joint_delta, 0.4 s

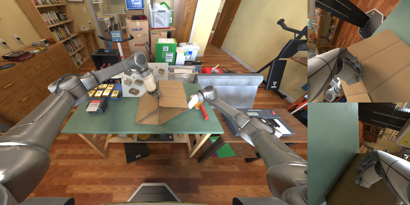R joints 43 42 -46 52 -51 83 -10, 671 -181 899, 46 80 -37, -89 42 -20, 10, tips 16 38 134, 25 64 135, 7 63 135, -12 64 131. L joints 73 33 -61 67 -76 79 41, 669 -15 1019, 46 -42 -78, 89 21 41, 10, tips 16 -38 134, 25 -64 136, 6 -63 135, -11 -65 131. Torso joints 766. Base. Head 0 46. Camera 138 -1 1466, 69 0 -72, 0 -100 0

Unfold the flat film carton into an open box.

R506491503484509509494501t500500500i500500500m500500500r500500500 L500510503506504505498501t500500500i500500500m500500500r500500500 B500500500
